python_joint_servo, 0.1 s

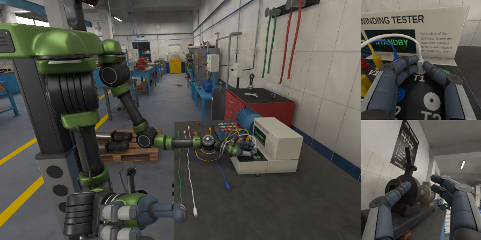R joints 69 -8 136 79 -49 0, 338 -611 1339, 43 -69 58, -90 -35 26, 40, tips 0 -29 145, 12 28 147, -12 28 146. L joints -15 16 79 -130 22 -142, 777 60 1036, 98 15 -10, 14 -98 -12, 6, tips 0 11 144, 12 -13 146, -12 -11 146. Torso joints 682. Base. Camera 364 -784 1531, 4 94 -35, 100 -5 -3
right.servo_j([1.211, -0.143, 2.377, 1.372, -0.862, -0.002])
right.gripper.move(0.040)
right.move_thumb(0.000, -0.029, 0.145)
right.move_index(0.012, 0.028, 0.147)
right.move_middle(-0.012, 0.028, 0.146)
left.servo_j([-0.259, 0.278, 1.382, -2.262, 0.379, -2.485])
left.gripper.move(0.006)
left.move_thumb(0.000, 0.011, 0.144)
left.move_index(0.012, -0.013, 0.146)
left.move_middle(-0.012, -0.011, 0.146)
torso.move(0.682)
base.move(0.000, 0.000, 0.000)

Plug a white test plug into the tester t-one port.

right.servo_j([1.212, -0.143, 2.378, 1.371, -0.862, 0.000])
right.gripper.move(0.041)
right.move_index(0.012, 0.029, 0.147)
left.servo_j([-0.258, 0.275, 1.397, -2.283, 0.389, -2.460])
left.gripper.move(0.000)
left.move_thumb(0.000, -0.014, 0.129)
left.move_index(0.012, 0.008, 0.136)
left.move_middle(-0.012, 0.010, 0.135)
